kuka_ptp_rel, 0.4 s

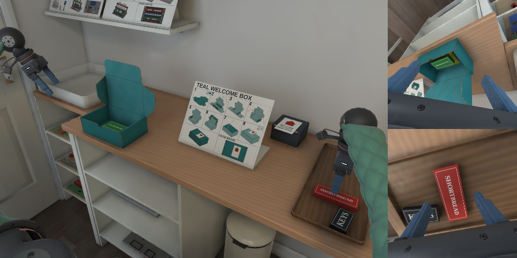R joints 97 70 -91 86 -88 95 -69, 786 -627 72, 0 1 -100, 100 -7 0, 76. L joints 113 84 -90 120 109 -81 -9, 617 436 227, 30 -36 -88, 74 67 -2, 110. Torso joints 519. Base. Camera -24 -576 661, 75 43 -51, 50 -87 1

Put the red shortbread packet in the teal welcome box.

R: PTP_REL {A1 -2.60, A2 0.39, A3 -0.33, A4 0.07, A5 -0.74, A6 -2.83, A7 -0.39}
